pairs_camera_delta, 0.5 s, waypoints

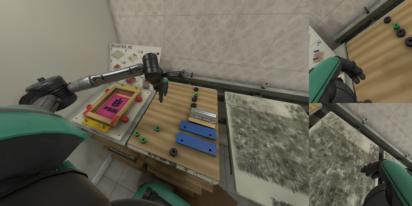R 524 155 279, 7 70 71, 50 -64 59, 96, tips 15 -12 123, 21 106 124, 4 106 125, -13 107 122, -28 104 102. L 41 -32 521, 4 74 67, -28 65 -71, 40, tips 15 -19 125, 24 -74 126, 7 -74 126, -10 -40 66, -21 -39 60. Base. Head 30 38. Camera 1286, -5 -71 -71

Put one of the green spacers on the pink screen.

R: position x=+0 y=+0 z=+0 thumb thumb_x=+0 thumb_y=+0 thumb_z=+0 | L: position x=+61 y=+61 z=-72 rotation rx=+3.6 ry=+14.4 rz=+13.4 grip=-1 thumb thumb_x=+0 thumb_y=+0 thumb_z=+0 index index_x=+0 index_y=+0 index_z=+0 middle middle_x=+0 middle_y=+0 middle_z=+0 ring ring_x=+0 ring_y=+0 ring_z=+0 little little_x=+0 little_y=+0 little_z=+0 | base forward=+0 left=+0 turn_left=+0.0
